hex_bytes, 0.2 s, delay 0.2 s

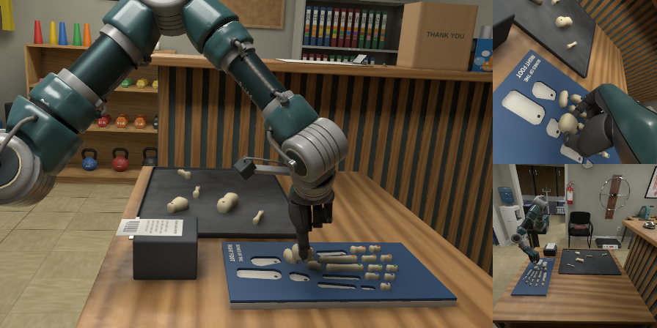R 116 338 745, 12 99 0, 3 0 100, 13, tips 16 28 124, 15 68 125, 7 44 67, -10 42 59, -21 41 54. Base. Camera 413, 1 26 97, 100 -6 0

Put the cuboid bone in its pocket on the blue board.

80E80083D800800800FFF800800800800800800800800800800800800800800800800800800
